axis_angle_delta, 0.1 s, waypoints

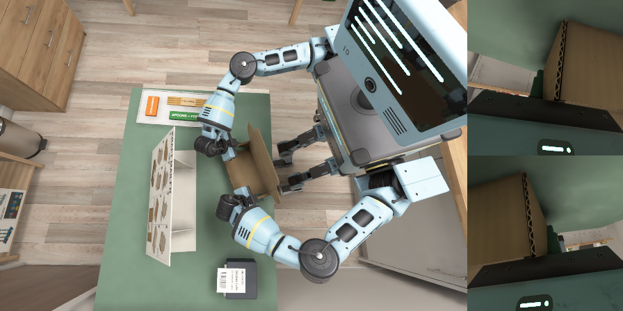R 432 -63 882, -72 -6 -69, 8 -100 1, 9. L 416 171 879, -70 -5 -71, 7 -100 0, 9. Base. Camera 586 209 1770, -12 -26 -96, -97 25 5

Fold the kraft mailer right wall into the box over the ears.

right position: -0.2 0.0 -0.6; rotation: 0.14 0.91 0.38 1.2; gripper: 0.8
left position: -0.1 0.0 -0.3; rotation: 0.01 1.00 0.00 1.8; gripper: 0.7
base: 0.0 0.0 0.0
